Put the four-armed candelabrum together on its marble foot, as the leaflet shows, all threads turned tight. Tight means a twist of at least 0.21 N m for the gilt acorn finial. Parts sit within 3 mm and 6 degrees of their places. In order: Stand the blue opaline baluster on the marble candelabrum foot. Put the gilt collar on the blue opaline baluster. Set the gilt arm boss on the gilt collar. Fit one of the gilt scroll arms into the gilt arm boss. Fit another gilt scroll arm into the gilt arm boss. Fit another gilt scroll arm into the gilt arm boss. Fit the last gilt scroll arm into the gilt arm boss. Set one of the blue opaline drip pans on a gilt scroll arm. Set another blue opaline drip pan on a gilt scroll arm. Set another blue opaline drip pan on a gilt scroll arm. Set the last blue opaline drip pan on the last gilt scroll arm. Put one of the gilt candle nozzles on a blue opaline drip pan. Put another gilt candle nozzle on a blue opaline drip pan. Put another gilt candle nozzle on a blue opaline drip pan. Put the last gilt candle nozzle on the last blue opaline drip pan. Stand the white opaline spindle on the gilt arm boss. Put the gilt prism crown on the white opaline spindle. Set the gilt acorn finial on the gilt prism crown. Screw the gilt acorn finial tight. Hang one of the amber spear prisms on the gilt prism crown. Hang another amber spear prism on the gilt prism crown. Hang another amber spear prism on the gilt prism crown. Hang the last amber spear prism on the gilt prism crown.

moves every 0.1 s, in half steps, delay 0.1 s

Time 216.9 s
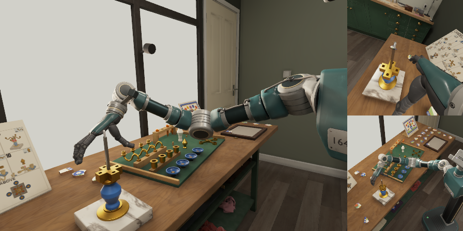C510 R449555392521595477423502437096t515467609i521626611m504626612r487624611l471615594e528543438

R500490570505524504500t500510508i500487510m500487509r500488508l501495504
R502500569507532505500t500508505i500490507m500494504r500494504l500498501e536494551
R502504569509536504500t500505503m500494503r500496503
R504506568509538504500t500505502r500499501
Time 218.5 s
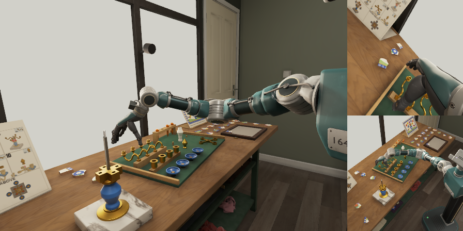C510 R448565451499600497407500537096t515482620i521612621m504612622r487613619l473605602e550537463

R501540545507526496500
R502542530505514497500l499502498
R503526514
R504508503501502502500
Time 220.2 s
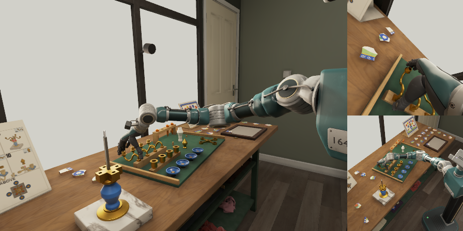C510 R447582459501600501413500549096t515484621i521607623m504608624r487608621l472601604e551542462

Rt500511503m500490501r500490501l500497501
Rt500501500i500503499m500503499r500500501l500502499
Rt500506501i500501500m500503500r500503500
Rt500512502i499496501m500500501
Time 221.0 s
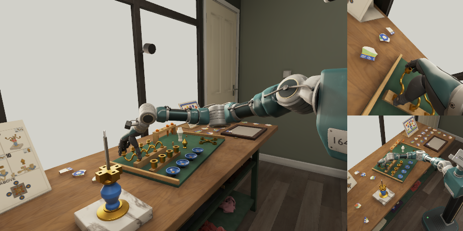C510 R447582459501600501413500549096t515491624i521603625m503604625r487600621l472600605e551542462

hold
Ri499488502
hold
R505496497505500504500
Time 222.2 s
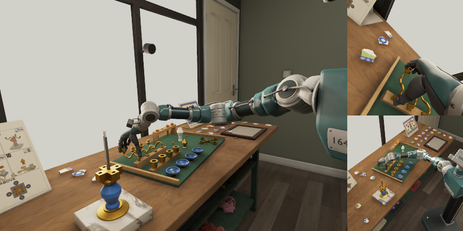C510 R448577458496600505412495548096t515491624i522602625m503604625r487596621l472597606e553539464

Rt501519503i497489502e499492503
hold
hold
R502474499
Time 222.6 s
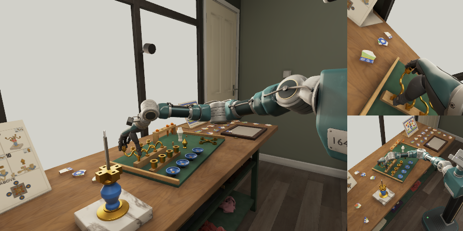C510 R448577458497600505412495548096t516491624i521602625m503604625r487596621l472597606e553538464

R497450495500498500500
R480434474500490500500
R461436451500480500500
R449446432502470499500
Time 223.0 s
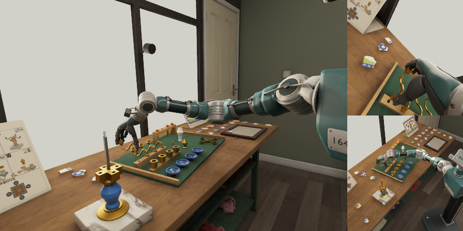C510 R443565454496600504409495542096t516491624i521602625m503604625r487596621l472597606e546538460

R449458425502464499500
R454466420500462500500t499519503i498489503m503492500
R456468417500462500500
R463470413501462502500
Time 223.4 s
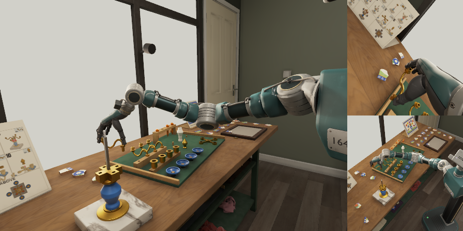C510 R432557437497600504401496515096t515491624i521603625m504604625r487596621l472597606e534539448

R469472410501462502500
R476474407500462500500
R482474406500462500500
R488476405501462502500
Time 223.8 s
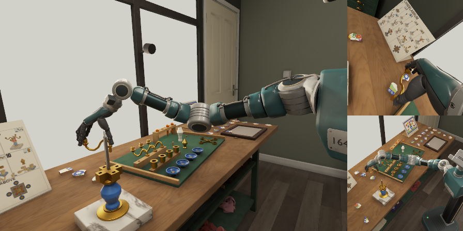C510 R425552417496600503401496486096t515491624i521603625m504604625r487596621l472597606e525537437

R495476403501462502500
R505476402500462500500
R512478403500462500500
R520480404500462500500
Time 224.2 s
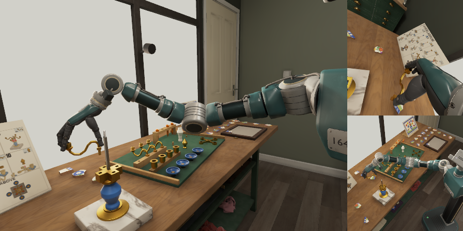C510 R425548396495600502409497458096t515491624i521603625m504604625r487596621l472597606e519535428

R525480406500462500500
R534484405500462500500
R539486407500464500500
R550490410500466500500
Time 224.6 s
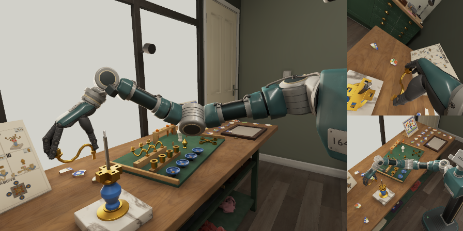C510 R430545376495600501424497435096t515491624i521603625m504604625r487596621l472597606e516535420

R557492416500468500500e498508483
R555502433500478500500
R545506456500490500500
R527506479
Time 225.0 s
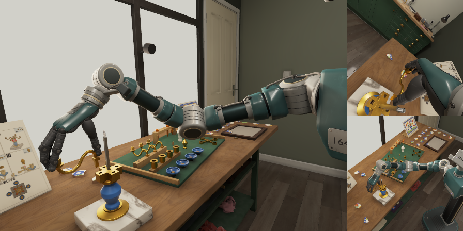C510 R441545361494600501436497423096t515491624i521603625m504604625r487596621l472597606e517538418

hold
hold
hold
R502504499496500497500
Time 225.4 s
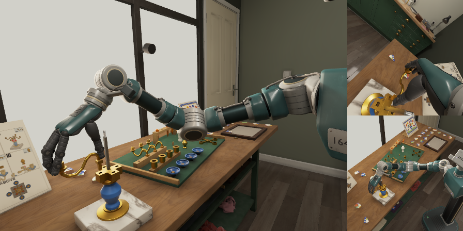C510 R442545361495600500436497423096t515491624i521603625m504604625r487596621l472597606e517538418

R502510499494500497500
R502514499
R502514499
R502514499
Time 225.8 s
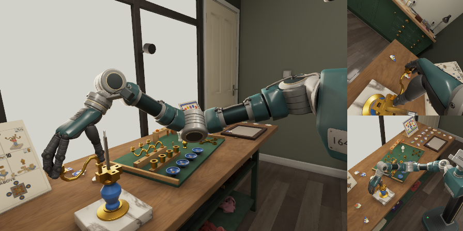C510 R441548360497600498436496423096t515491624i521603625m504604625r487596621l472597606e517540418

R502516499
R504516500
R504514500
R502508499
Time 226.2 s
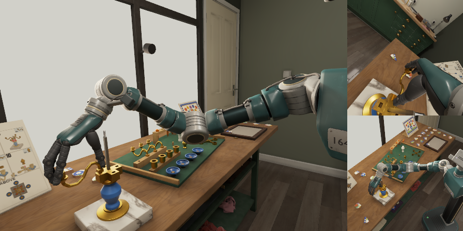C510 R442552360496600498436496423096t515491624i521603625m504604625r487596621l472597606e518542419

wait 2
Rt500514503i498492502m502494501
Rt500505501i499497501m501498500
R504500498500500500500t500499500i500501500m500501500r500501500
Rt500499500i500501500m500501500r500502500l500501499
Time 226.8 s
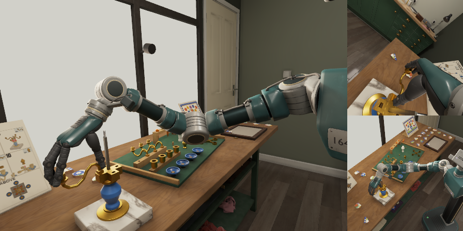C510 R441552360497600498436496423096t515490624i521603625m504605625r487596621l472597606e518542419

Rt500499500i500501500m500502500r500503500l500502499
Rt500499499i500502499r500503500l500503499
Rt500497499i500504498m500504498r500504500l500503499
Rm500503499
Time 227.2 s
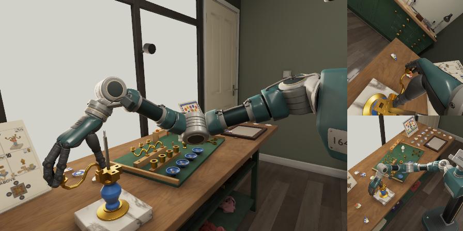C510 R441552360497600498436496423096t515488623i521604625m504607625r487599621l472599605e518542419

Rm500501500
Ri500504499m500499501
Ri500503499
Rm500499500
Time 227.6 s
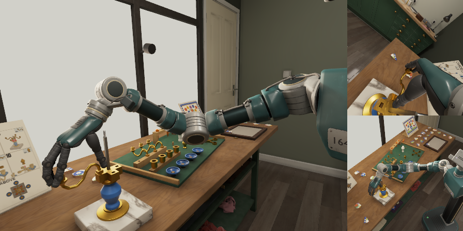C510 R441552360497600498436496423096t515486622i521606624m504609624r487601621l472600605e518542419

R502494499t500498499i500503499m500501499r500504500l500505497
R498474492t500495497i500504497m500504497r500511497l501505497
R493450486t500494497m500503498l501505497
R488426477500502500500i500503498l500504497
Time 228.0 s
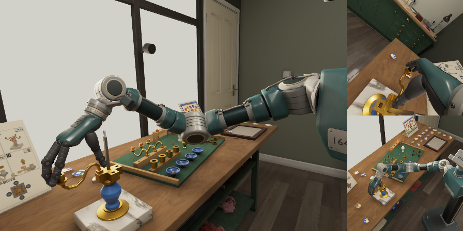C510 R441549360497600498436496423096t515482621i521609623m504611622r487609620l473604603e517539417

R490414472500506500500t500499499i500505497l500504497
R509404479500512500500t500501500l499504497
R534404496502520499500t500502500
R559424526503526501500
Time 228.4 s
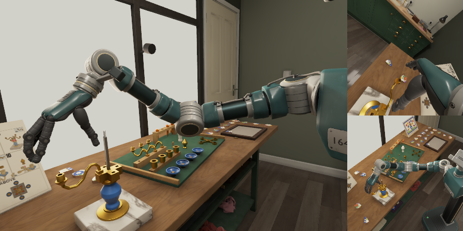C510 R440530355497600498431496428096t515482620i521609623m504612622r487612619l473605601e513529411

R576450550500528500500
R580474571500528500500l499504497
R578492579501528497500
R571506585501530497500e538516586
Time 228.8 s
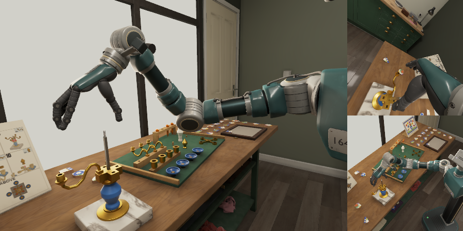C510 R455521367496600499418496444096t515482620i521609623m504612622r487612619l473606601e517532425

R565514590501530497500e550500605
R559520595501528497500l499504497e560498606
R553524596501528497500e566502596
R544528597501530497500
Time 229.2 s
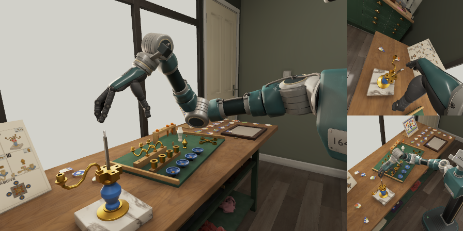C510 R469524387497600500407497463096t515482620i521609623m504612622r487612619l472607600e530532447

R534532600501530497500
R526534597501528497500e586490582
R520534594501526497500e585476573
R512530584500524500500e583472563
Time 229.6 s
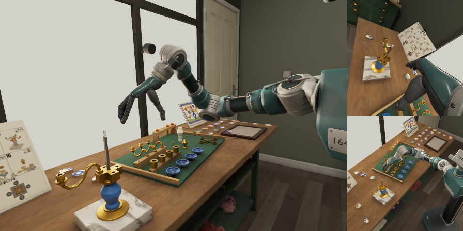C510 R476531408498600501401499484096t515482620i521609623m504612622r487612619l472608600e548529464

R505526574500522500500e557498536
R500526570502520499500e532536510
R494534580501524497500
R488540594501528497500
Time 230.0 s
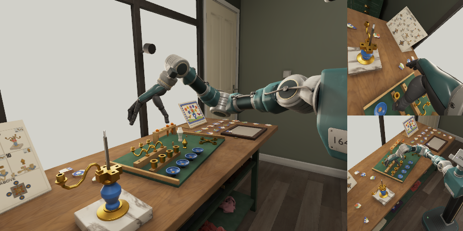C510 R476537425499600501400499500096t515482620i521609623m504612622r487612619l472608600e557534468

R483544601502530499500
R476546601502530499500
R468546594502530499500
R461546590502528499500
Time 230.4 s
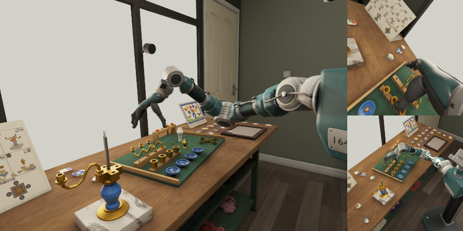C510 R472547446500600501403500522096t515482620i521609623m504612622r487612619l472608600e561543467

R454550585500528500500e491512491
R449556579500528500500
R448566568500526500500
R451572557503520501500
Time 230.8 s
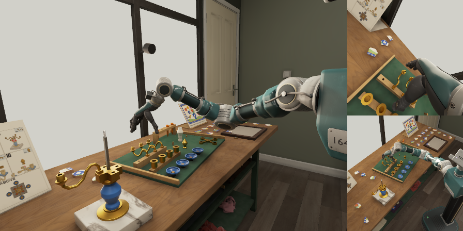C510 R462558465501600500409501542096t515482620i521609623m504612622r487612619l472608600e559544465

R465568536503512501500
R480558517
R494534505501502502500
R500512500
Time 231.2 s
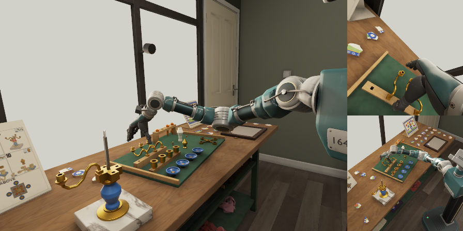C510 R455572472501600501413501549096t515482620i521609623m504612622r487612619l472608600e557547463

hold
hold
hold
hold
R504516498
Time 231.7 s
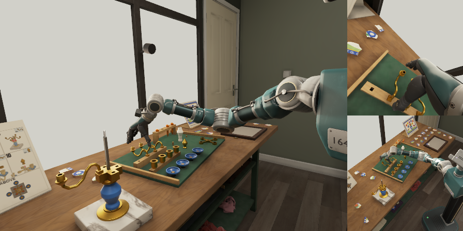C510 R455573472501600501413500549096t515482620i521609623m504612622r487612619l472609599e557547463

R503536496
R504544498
R504536498
R504520498
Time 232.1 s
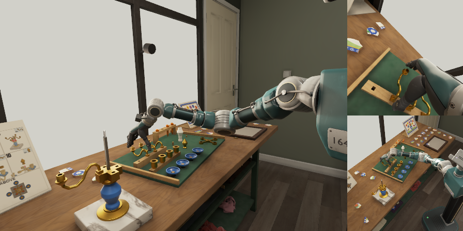C510 R455580472501600501413500549096t515482620i521609623m504612622r487612619l472609599e558551462

R502506499
hold
hold
Rt500502501i500494502m500498501r500498502l500494504
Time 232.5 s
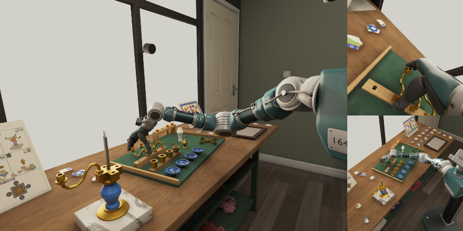C510 R455582472501600501413500549096t515482620i521610623m504612622r487612619l472609599e558551462

Rt500507504i500492503m500492503r500492503l500492505
Rt500511504i500498501m500489503r500487503
Rt500511503m500490502r500489501
Rt500502500i500499500m500504499r500497500
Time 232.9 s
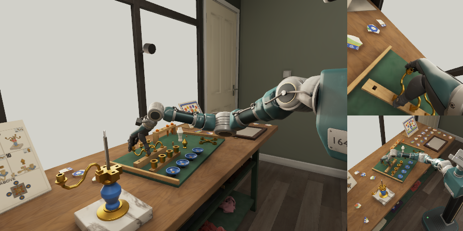C510 R455582472501600501413500549096t515489623i521604625m504604625r487600622l472601604e558551462

Rt500506502i500494502m500502500
Rt500513503i500492502m501500500
Rt500515503
Rt500520504i499493501m500493501r500498500l500498501
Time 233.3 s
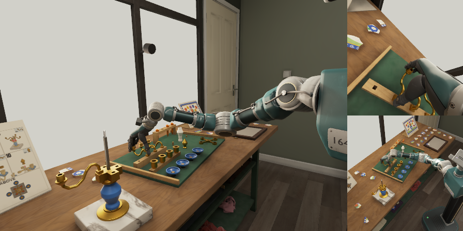C510 R455582472501600501413500549096t515491624i522599626m504606625r487601621l472601604e558551462

Ri499491501m500492502r500495500l500495502
Rm500492501
Rt501518503i499494500
Ri498497500
Ri498498500m502492501
R503496496502492504500
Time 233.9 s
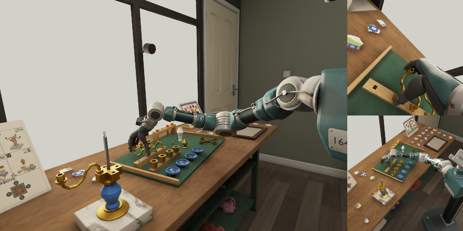C510 R455582472501600501413501549093t515491624i522594626m503605625r487596621l472596606e558551462

R503494494504486507500
R503494494
R503492496
R501488497t499517503m502491501
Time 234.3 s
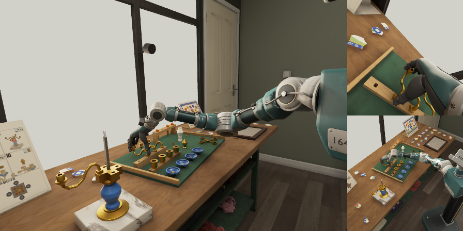C510 R456582471498600502410498543094t516492624i522595626m503606625r487596621l472596606e560551462

R501482497
R504476498
R502474499
R502482499
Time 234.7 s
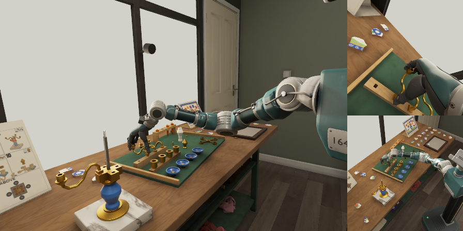C510 R456578471498600502410497543093t515492624i522595626m503606625r487596621l472596606e560550463

hold
hold
Rt499516503i498497500m503490501
hold
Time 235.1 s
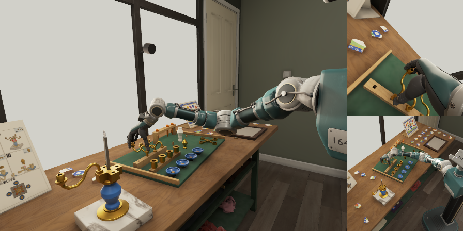C510 R455577471498600502410497543093t515492624i522595626m503606625r487596621l472596606e559549463

R502504499
R502512499
R502518499
R502518499
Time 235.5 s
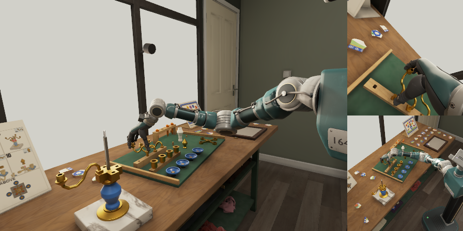C510 R455579471498600502410498543094t514492624i522595626m503606625r487596621l472596606e560550463

R502512499
R502508499
hold
hold
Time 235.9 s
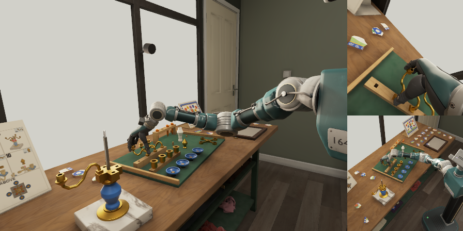C510 R455581471498600502410498543094t514492624i522595626m503606625r487596621l472596606e560551462

hold
Rt500508502i498498500m502495501
Rt500499500i500499500m500500501
Ri500501500m500501499r500501500l500501500
Rt500499500i501503500m499502499r500502500l500502499
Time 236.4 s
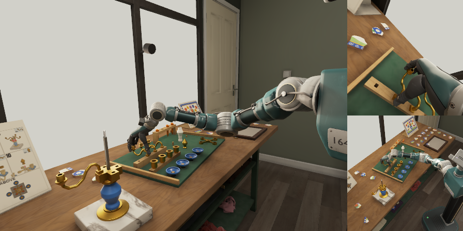C510 R455582471498600502410498543096t515490624i522594626m504607625r487596621l472596606e560551462

Rt500499500i500504500m500502498r500503500l500502499
Rt500498499i500503500m500503498r500504500l500503499
Rt500492496i500512496m500508495r500511498l500507497
Ri499512496m500506497r500513497l500507496
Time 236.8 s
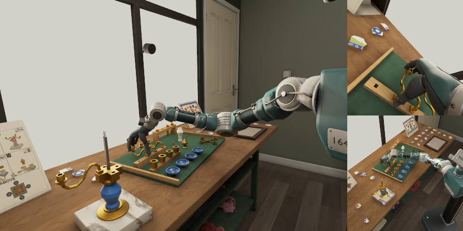C510 R455581471498600502410497543096t515488623i522599626m503610623r487601621l472600605e560551462

Ri499509496m501502499l500507495
Rm501498501l500507496
Rm500497502
Ri500501500
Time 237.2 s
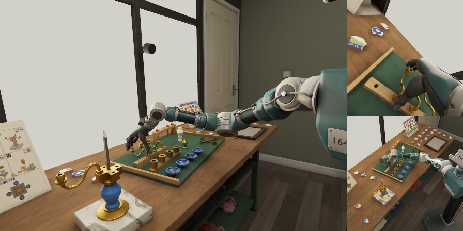C510 R455581471498600502410497543096t515482621i521610621m504614621r487612619l472608600e560551462

Rt501500500m500499501
hold
hold
hold
R504476498
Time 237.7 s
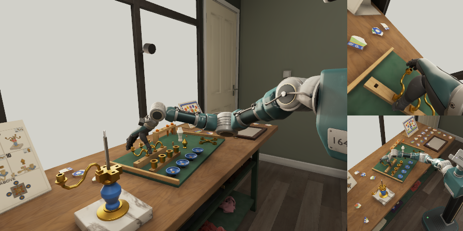C510 R455581471498600502410497543096t515482620i521611621m504612622r487612619l472610598e560551462

R504454498
R502440499500502500500
R503446501499506498500
R502476504499508498500
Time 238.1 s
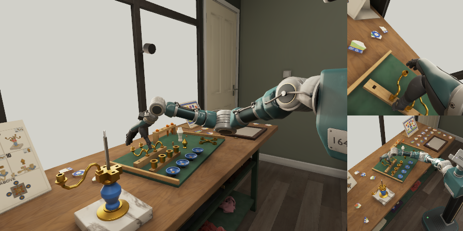C510 R455572471498600502410497544096t515482620i521611621m504612622r487612619l472610598e558547464

R503510505498508496500
R502518504499506498500
hold
hold
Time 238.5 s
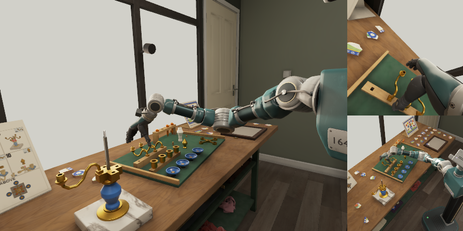C510 R455573472500600501413499549096t515482620i521611621m504612622r487612619l472610598e557547463

hold
R504516500
R503536501
R503544501
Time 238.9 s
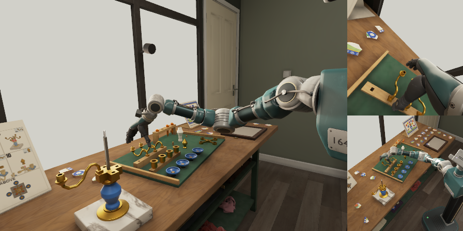C510 R455575472500600502413499549096t515482620i521611621m504612622r487612619l472610598e558549463

R502536499
R504520498
R504504498500500500500
R504498498
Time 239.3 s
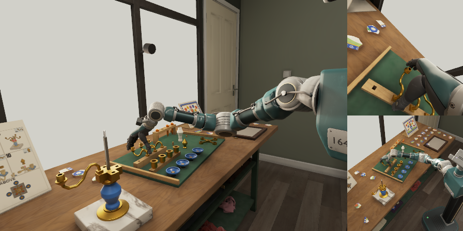C510 R455582472500600501413499549096t515482620i521611621m504612622r487612619l472610598e559551462

hold
Rt500504502i500496502m500497502r501498502l500497502
Rt500509504i500491504m500491503r501492503l500493505
Rt500512504i500488504m500487503r500487503l500491506
Rt500502501i500499500m499500500r500494501l500495503
